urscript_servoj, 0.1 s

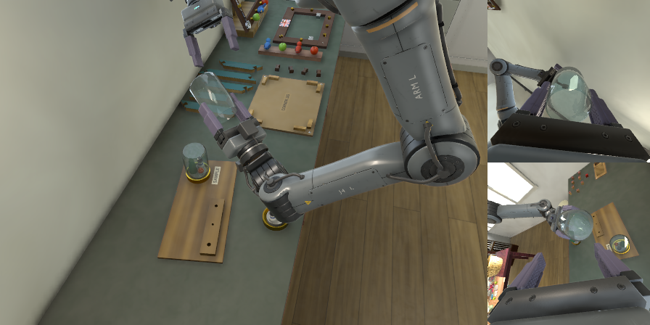R joints 27 40 -40 122 -84 4 -109, 269 -46 1204, -35 69 -64, 88 0 -48, 94. L joints -38 6 -1 97 -58 47 -39, 246 69 1143, 64 -66 39, 64 74 20, 71. Torso joints 703. Base. Camera 83 683 1657, 12 -65 -75, -99 -14 -4
servoj([0.4651, 0.6942, -0.6997, 2.1300, -1.4591, 0.0744, -1.8947]) # right
rq_move(0) # right
servoj([-0.6620, 0.0989, -0.0190, 1.6883, -1.0163, 0.8155, -0.6800]) # left
rq_move(64) # left
set_torso([0.703])
set_base([0.000, 0.000, 0.0000])

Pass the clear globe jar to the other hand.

servoj([0.5721, 0.6735, -0.7923, 2.0578, -1.4596, 0.2154, -1.9402]) # right
servoj([-0.6306, 0.1395, -0.1125, 1.6571, -1.0838, 0.9160, -0.7533]) # left
rq_move(73) # left
